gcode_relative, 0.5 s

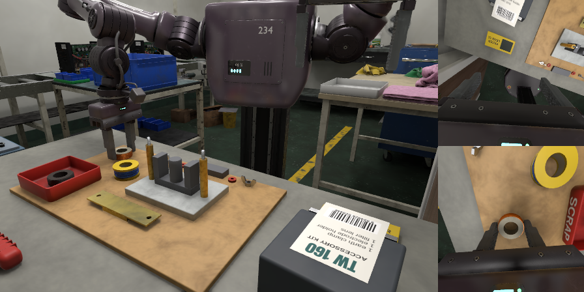R 384 -255 25, 0 0 -100, 97 -23 0, 48. L 451 210 251, 0 0 -100, 0 -100 0, 110. Base. Camera 916 186 288, -88 -32 -36, -34 94 -1

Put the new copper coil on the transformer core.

T1 G91 G1 X9.6 Y15.9 Z44.1 A0.0 B0.0 C0.0 S38.2
T2 G91 G1 X-0.2 Y-0.4 Z0.2
